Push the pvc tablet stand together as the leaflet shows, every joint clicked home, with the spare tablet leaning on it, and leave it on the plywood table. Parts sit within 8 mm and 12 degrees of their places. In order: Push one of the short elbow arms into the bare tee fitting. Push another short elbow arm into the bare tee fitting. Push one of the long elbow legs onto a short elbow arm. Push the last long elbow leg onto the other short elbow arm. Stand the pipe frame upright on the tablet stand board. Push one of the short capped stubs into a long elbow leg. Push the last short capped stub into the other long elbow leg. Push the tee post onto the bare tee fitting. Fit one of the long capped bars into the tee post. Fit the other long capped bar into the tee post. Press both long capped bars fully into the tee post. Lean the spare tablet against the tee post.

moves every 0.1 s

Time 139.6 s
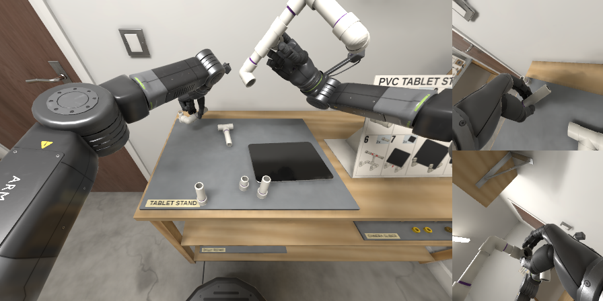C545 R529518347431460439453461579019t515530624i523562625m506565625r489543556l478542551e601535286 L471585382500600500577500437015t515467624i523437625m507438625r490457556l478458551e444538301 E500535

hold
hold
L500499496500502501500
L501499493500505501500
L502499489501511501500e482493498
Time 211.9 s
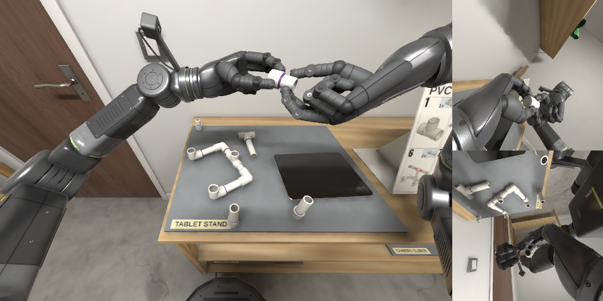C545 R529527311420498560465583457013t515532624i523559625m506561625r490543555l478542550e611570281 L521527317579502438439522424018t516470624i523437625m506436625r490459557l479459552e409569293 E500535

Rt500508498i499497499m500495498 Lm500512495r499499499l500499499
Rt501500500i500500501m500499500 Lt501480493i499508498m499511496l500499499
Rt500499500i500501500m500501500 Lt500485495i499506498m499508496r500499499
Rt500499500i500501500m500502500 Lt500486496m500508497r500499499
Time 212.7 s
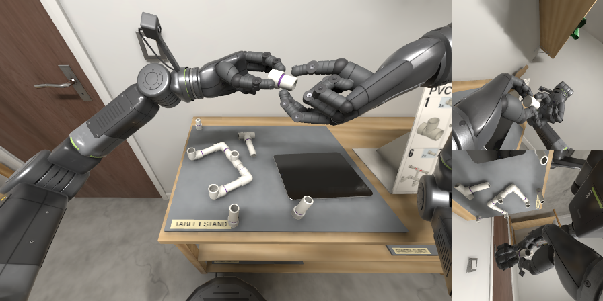C545 R529527311420498560465583457029t515524624i524568625m506569625r490542558l478541552e611570281 L521527317579502438439522424019t515470624i524437625m506435625r490457556l478458551e409569293 E500535

Rt500493500r500498507l501498506 Lt501480494i499509498m500512496
Ri500504500m501504500r500500504l501499503
Rr500500504 Li498509497
Rl500500502 Lt501481494i498508497
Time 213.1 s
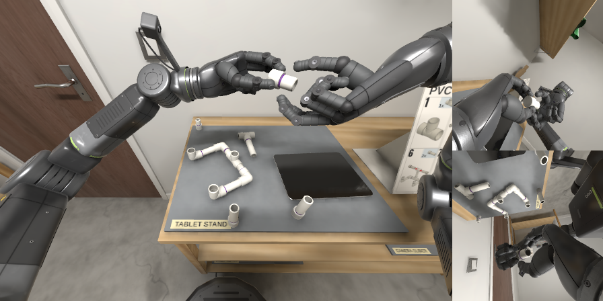C545 R529527311420498560465583457039t515520624i524574625m506574625r490541563l479540556e611570281 L521527317579502438439522424019t515470624i524438625m507436626r490457556l478458551e409569293 E500535

R501499498r500500502 L498499499501500501500
R503499496r500500502 L495499500502500502500t501482495i499507498m499510496
R507499493l500500502 L490499503505500506500t501483495
R512499489r500499501 L485499505508499510500
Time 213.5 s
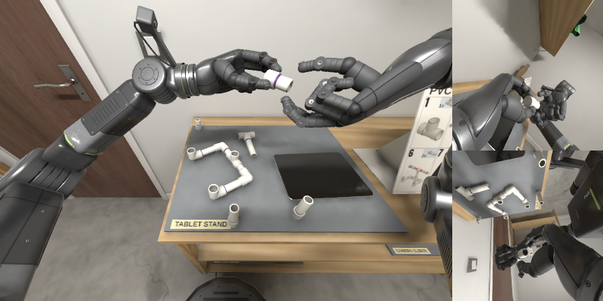C545 R530527310420498560465583457040t515520624i524574625m507574625r490541565l478540558e612570279 L520527317578507438439522424019t515470624i524437625m506436626r490457556l478458551e408567293 E500535

R517497488l501500501 L480499507510499514500
R521495490 L478500507511499515500e488472495
R524490497 L477500508512499516500
R526484506 L477500508512499516500
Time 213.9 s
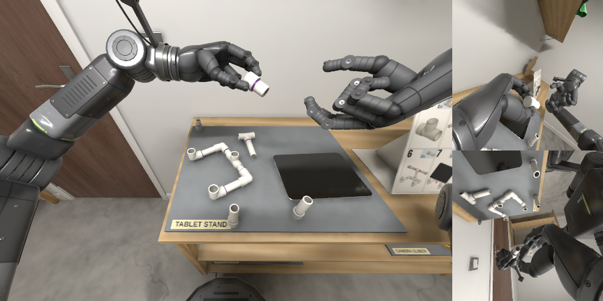C545 R540525308420498560465583457040t515520624i524574625m507575625r490540566l479540559e616571275 L510529322575534443435520427019t515470624i524437625m506436626r490457556l478458551e403557292 E500535

R523482511 L477500508512500517500
R517484511 L477500508512500517500
R510489506 L477501508512499517500
L477502507512499516500t502482494
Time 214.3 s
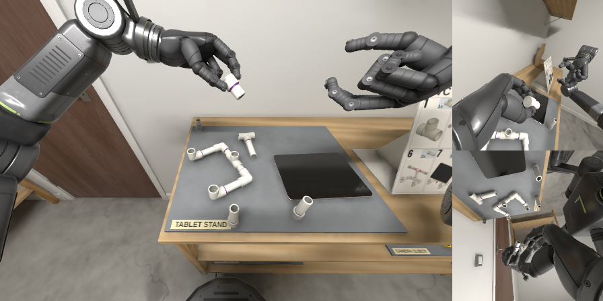C545 R546520311420498560465583457040t515520624i524574625m507575625r490540566l479540559e617567275 L501531326565559451432516429019t515470624i524437625m506436626r490457556l478458551e401548290 E500535

L478506506512500516500
R499499499 L479513507512500516500
L479522507512499516500t501481494i498509497m500511495
L478528507512499516500e490493492
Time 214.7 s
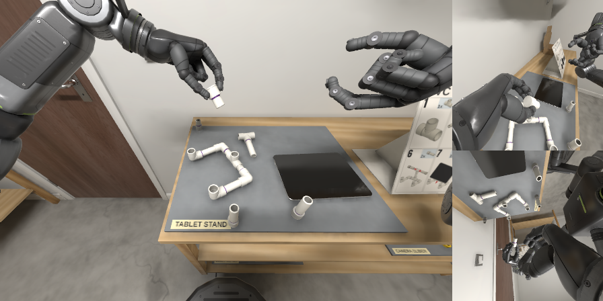C545 R547520311420498560465583457040t515520624i524574625m507575625r490540566l479540559e617567275 L492538329550579463429513431019t516470624i524437625m506436625r490457556l478458551e399543288 E500535

L478532507512499517500
L478533507512499517500t501480493
L479533506512500517500
L479534506512500516500
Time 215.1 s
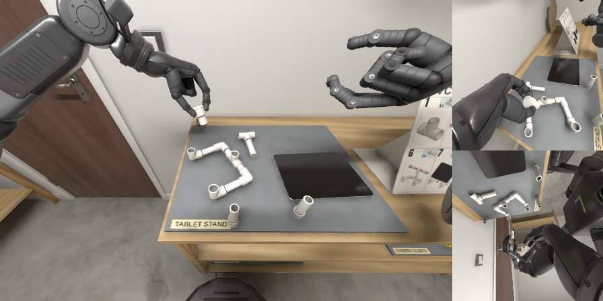C545 R547519311420498560465583457040t515520624i524574625m507575625r490540566l479540559e617567275 L483552333530593477427507432019t516470624i523437625m506436625r490457556l478458551e395542284 E500535

L479534507512499516500t501483495i499508498m500510496
L479535507512499516500t500486496i499506498m500509497
L481534506511500515500e492501493
L484533505510500513500
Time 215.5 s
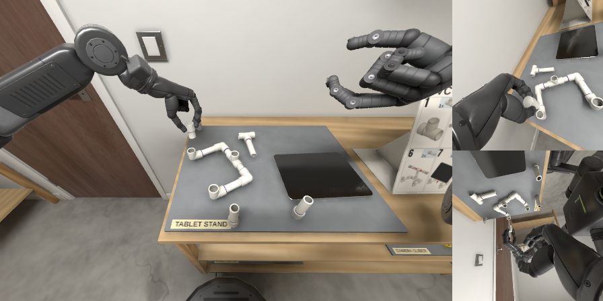C545 R546520311420498560465583457040t515520624i524574625m507575625r490540566l479540559e617567275 L474566336510599493427502432019t515471624i523437625m506436626r490457556l478458551e391544282 E500535

L489529503507500510500
L494527501504500506500
L497521500
L498514500
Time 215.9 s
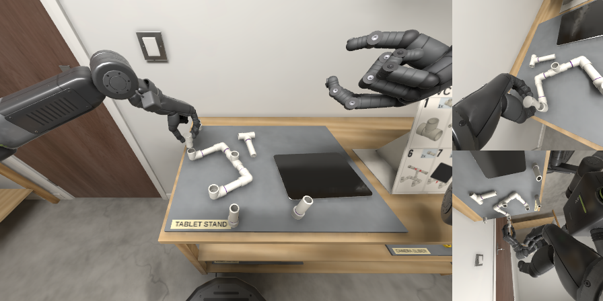C545 R547520311420498560465583457040t515520624i524574625m507575625r490540566l479540559e617567275 L471577338503600498427500432019t515471624i523437625m506436626r490457556l478458551e389546280 E500535

L499507499
hold
hold
hold
L501501499
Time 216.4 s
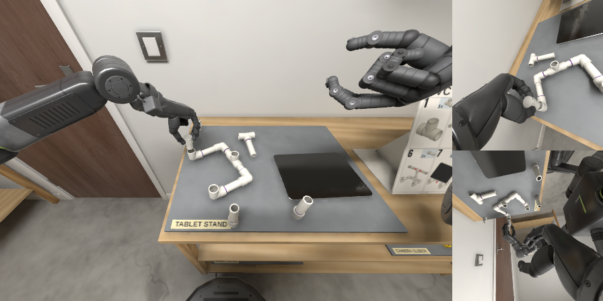C545 R547520311420498560465583457040t515520624i524574625m507575625r490540566l479540559e617567275 L471578338503600498427500432019t515471624i523437625m506436626r490457556l478458551e389547280 E500535

L501502499501500501500
L501504499
L501505498
L500505498
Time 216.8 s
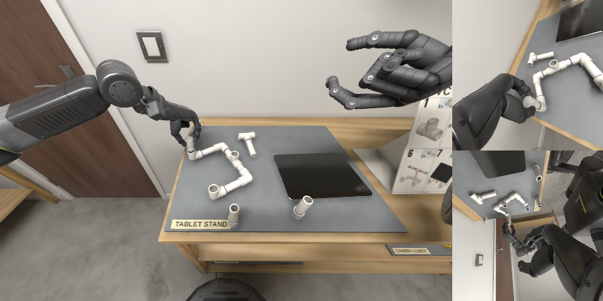C545 R547520311420498560465583457040t515520624i524574625m507575625r490540566l479540559e617567275 L472580337502600499426500432019t515471624i523437625m506436626r490457556l478458551e389548280 E500535

L500504499
L500504499
L500505499
L500506499
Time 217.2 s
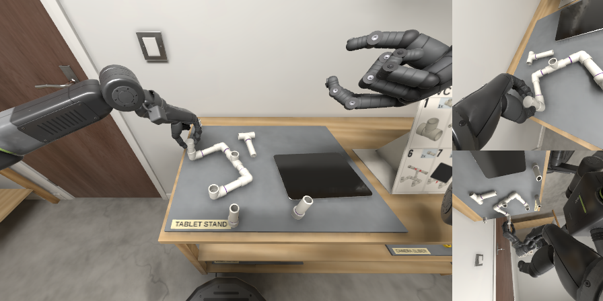C545 R547520311420498560465583457040t515520624i524574625m507575625r490540566l479540559e617567275 L472582338502600499427500432019t515471624i523437625m506436626r490457556l478458551e389549280 E500535

L500506499
L499505499
L499503499
hold
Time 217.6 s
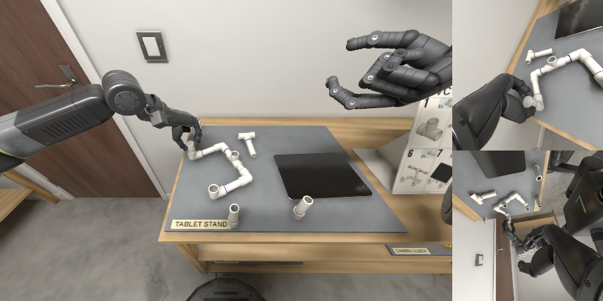C545 R547520311420498560465583457040t515520624i524574625m507575625r490540566l479540559e617567275 L472584338502600499426500432019t515471624i523437625m506436626r490457556l478458551e388550280 E500535

L500500499
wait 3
L500500499
L500502499
L500505499
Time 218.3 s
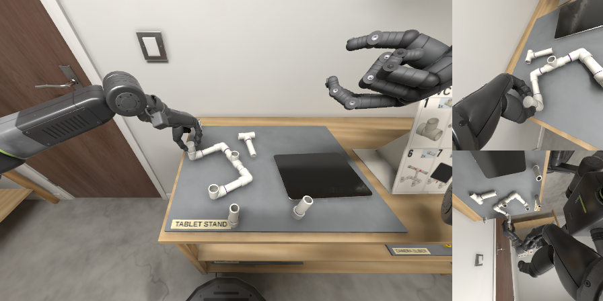C545 R547520311420498560465583457040t515520624i524574625m507575625r490540566l479540559e617567275 L472585338502600499426500432019t515471624i523437625m506436626r490457556l478458551e388551280 E500535

L499507499
L499509499t500483495i499507498m499510496
L499511500t500480494i499508498m499511496
L499513500t501476492i499509497m499512495
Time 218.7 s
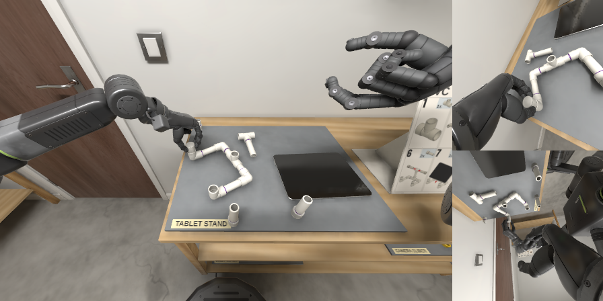C545 R547520312420498560465583457040t515520624i524574625m507575625r490540566l479540559e617567276 L472586338502600500426501432019t515471624i523438624m506437625r490457556l478458551e388552281 E500535

L499514500t501475491
Lt502475491i498509497
Lt503474491
L499508500t503472490i498510497m500511496e500499500
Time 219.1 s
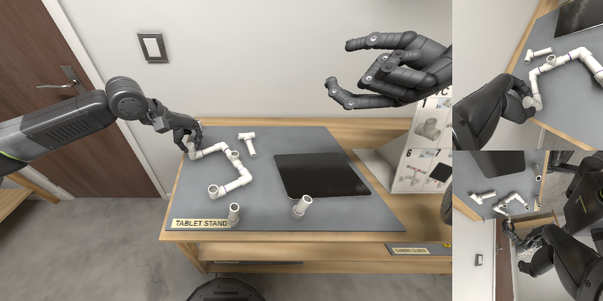C545 R547520312420498560465583457040t515520624i524574625m507575625r490540566l479540559e617567276 L472587338502600500426502432018t515472624i523439624m505438624r490457556l478458551e388552281 E500535

L499503500t503471489m500512496
L499499501
L499496500t503472490
L499494499t502474491m500512495
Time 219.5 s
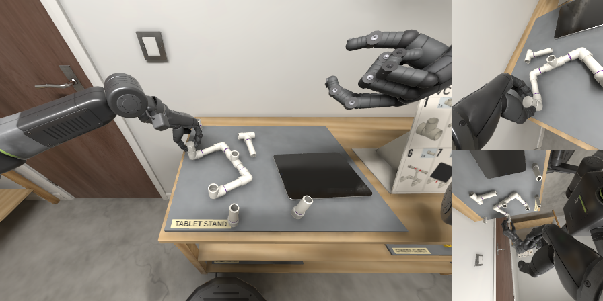C545 R547520312420498560465583457040t515520624i524574625m507575625r490540566l479540559e617567276 L472586338502600499426500432018t515471624i523438625m505437625r490457556l478458551e388550280 E500535

L499493499501499500500t502475492
L499493499t502477492i499510496m500512495
L499495499t502479493i499509497m500511495
L500497499500500500500t502480494m500510496
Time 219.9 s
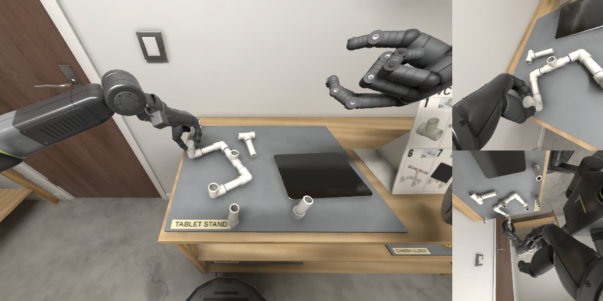C545 R546520311420498560465583457040t515520624i524574625m507575625r490540566l479540559e617567275 L472584338502600499427501432018t515471624i524438625m505437625r490457556l478458551e388550280 E500535

Lt501481494i499508497
hold
hold
L500503499
L500507499t502480493m500511495
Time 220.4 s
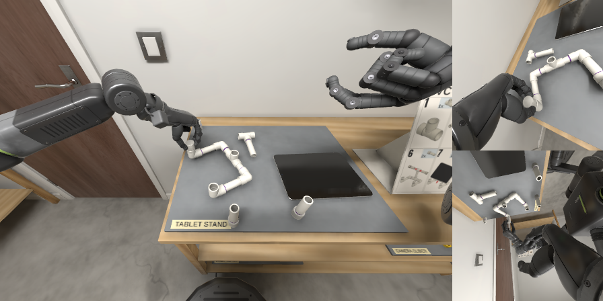C545 R547520311420498560465583457040t515520624i524574625m507575625r490540566l479540559e617567275 L472584338501600499427501432018t515471624i524438625m505437625r490457556l478458551e388550280 E500535

L499506499
L499502499t501484495i498507498m500509496
Lt500494499i499502500m500503500
Lt500501500i500499500m500499500
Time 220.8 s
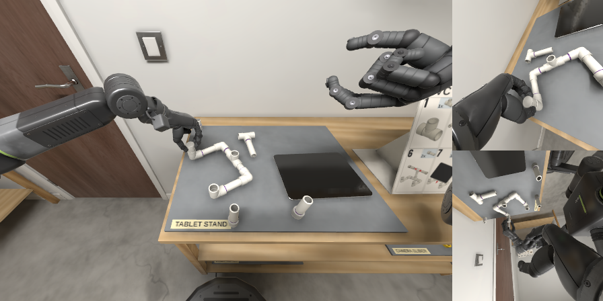C545 R547520311420498560465583457040t515520624i524574625m507575625r490540566l479540559e617567276 L472586338502600499427501432019t516471624i524438625m505437625r490457556l478458551e388551280 E500535

Lt500501500i501499500m500499500
Lt500501500i500498500m500498500
Lt500502500i500497500m500497500
Lt500505500i500494500m500494500r500501501l500501501
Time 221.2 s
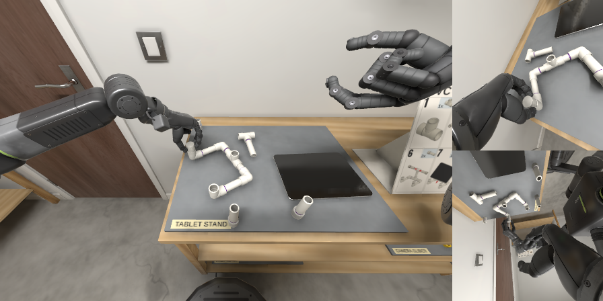C545 R547520311420498560465583457040t515520624i524574625m507575625r490540566l479540559e617567275 L472586338501600499427501432024t516474624i524435625m505434625r490457556l478458551e388551280 E500535

Lt500510500i500489500m500490500r500501502l500500503
Lt500508500r500502506l500501504
Lm501495500r500501504l501502506
hold
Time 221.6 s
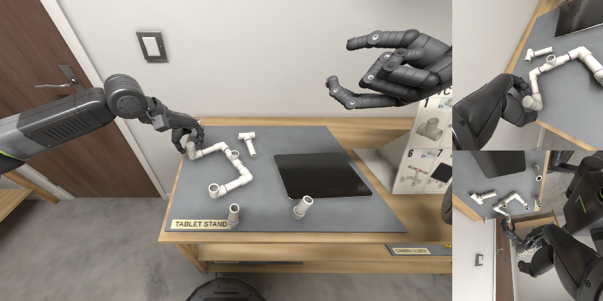C545 R546520311420498560465583457040t515520624i524574625m507575625r490540566l479540559e617567275 L472586338501600499427501432043t515483624i524425625m506424625r490459561l478459555e388551280 E500535

Lr500502503l500500502
L500498499r500502503l500500502
L500496499r500501503
L500492499
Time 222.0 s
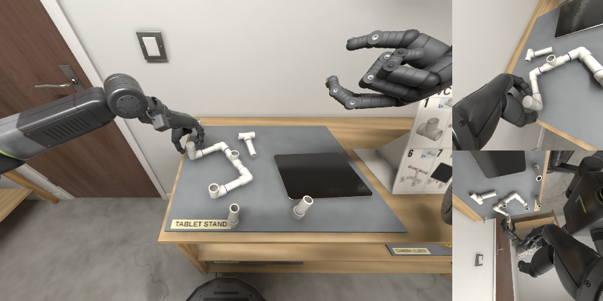C545 R547520311420498560465583457040t515520624i524574625m507575625r490540566l479540559e617567275 L472586338501600499427501432044t515483624i524424625m506424625r490461564l478460559e388550280 E500535

L499486499r500499501l501501501
L499481500r500499501
L499479504500499500500r500499501
L500480509500498500500
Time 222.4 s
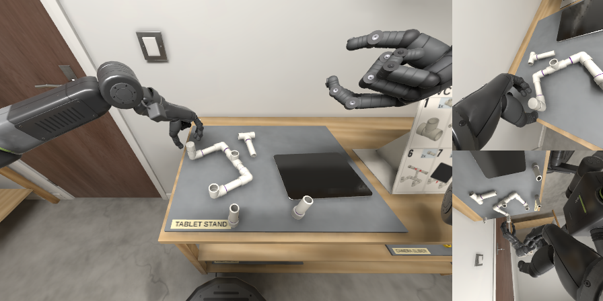C545 R547520311420498560465583457040t515520624i524574625m507575625r490540566l479540559e617567276 L472579338502600499427501432044t515483624i524424625m506424625r490460565l479461560e389548281 E500535

L499487522500495500500e511492509
L499494535500491500500t500497500i500501500m500502500e517494514
L499500546500489501500t500495499l500500499e523495518
L499504552501487501500t499498500e527498520
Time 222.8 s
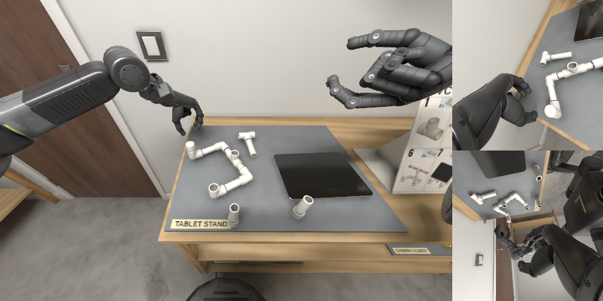C545 R547520311420498560465583457040t515520624i524574625m507575625r490540566l479540559e617567275 L472576351501600499435500424041t516481624i524425625m506425625r490460566l479461560e395545285 E500535

L499505555501487501500t500496500i499502501m500502500e531499521
L499505554501487501500t500501500i500500501m500500501e534501521
L499505551501488501500t500501500m500499500l500500501e536501520
L499505546501488501500m500499500e535500516
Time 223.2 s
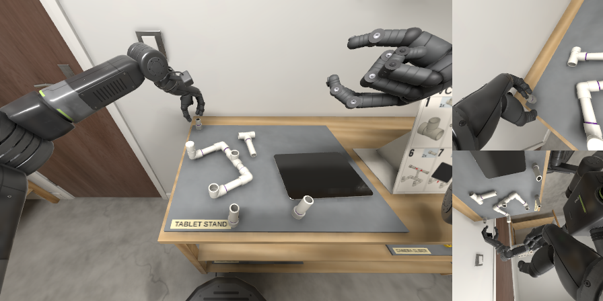C545 R546519311420498560465583457040t515520624i524574625m507575625r490540566l479540559e617566275 L471578372500600499449499414039t515480624i524426626m506426625r490460566l479461559e409545294 E500535

L499503534501491500500e529499512
L499501522502494500500
L498500510
L498500503
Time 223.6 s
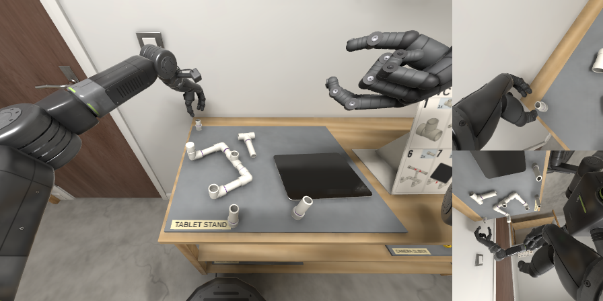C545 R547520311420498560465583457040t515520624i524574625m507575625r490540566l479540559e617567275 L471580383500600500456500410040t515480624i524425626m506426625r490460566l479461560e417545297 E500535

hold
L500499499500500500500
hold
hold
